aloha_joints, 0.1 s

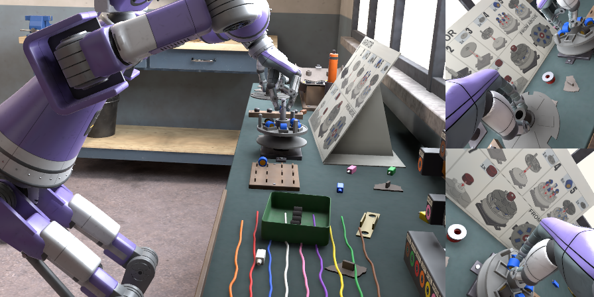R joints 148 4 -102 101 75 -91 92, 504 62 115, 0 -23 -97, 100 -2 0, 3, tips 15 33 125, 16 58 126, 7 45 63, -11 43 56. L joints 103 85 -55 118 93 -66 3, 474 308 113, 0 0 -100, -87 50 0, 16, tips 15 -30 124, 23 -61 125, 6 -61 125, -10 -43 55. Torso joints 300. Base. Camera 448 -1292 400, -7 96 -29, 100 7 2
[1.801, 1.487, -0.968, 2.065, 1.619, -1.148, 0.058, 0.16, 0.015, -0.030, 0.124, 0.023, -0.061, 0.125, 0.006, -0.061, 0.125, -0.010, -0.043, 0.055, 2.580, 0.078, -1.781, 1.755, 1.310, -1.593, 1.600, 0.03, 0.015, 0.033, 0.125, 0.016, 0.058, 0.126, 0.007, 0.045, 0.063, -0.011, 0.043, 0.056, 0.300, 0.000, 0.000, 0.000]

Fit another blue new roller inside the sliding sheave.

[1.803, 1.485, -0.966, 2.065, 1.619, -1.151, 0.060, 0.01, 0.016, -0.049, 0.118, 0.022, -0.052, 0.122, 0.006, -0.050, 0.120, -0.010, -0.043, 0.055, 2.569, 0.088, -1.788, 1.774, 1.290, -1.576, 1.592, 0.00, 0.016, 0.045, 0.121, 0.018, 0.046, 0.122, 0.007, 0.045, 0.063, -0.010, 0.043, 0.056, 0.300, 0.000, 0.000, 0.000]
